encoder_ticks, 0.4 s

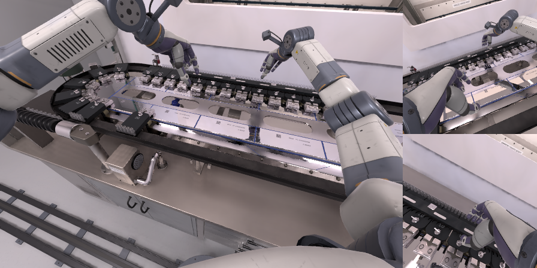R joints 79 44 -53 50 -124 64 -147, 763 -476 118, 18 19 -96, 87 -49 7, 46, tips 15 16 124, 21 77 125, 4 77 125, -12 78 121, -28 79 109. L joints 98 18 -74 83 91 -66 44, 568 -95 241, -22 -36 -91, -85 53 0, 37, tips 15 -11 125, 15 -82 126, 6 -44 74, -10 -40 66, -21 -39 60. Torso joints 749. Base. Camera 126 -19 460, 66 -16 -73, -23 -97 0
2946,2554,1448,2616,636,2778,381,46,15,16,124,21,77,125,4,77,125,-12,78,121,-28,79,109,3168,2255,1205,2995,3087,1299,2550,37,15,-11,125,15,-82,126,6,-44,74,-10,-40,66,-21,-39,60,749,0,0,2048

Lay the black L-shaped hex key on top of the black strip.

2944,2563,1451,2627,643,2784,380,46,15,16,124,21,77,125,4,77,125,-12,78,121,-28,79,109,3169,2254,1205,2995,3086,1299,2551,37,16,-10,125,16,-83,126,6,-44,74,-10,-40,66,-21,-39,60,749,0,0,2048
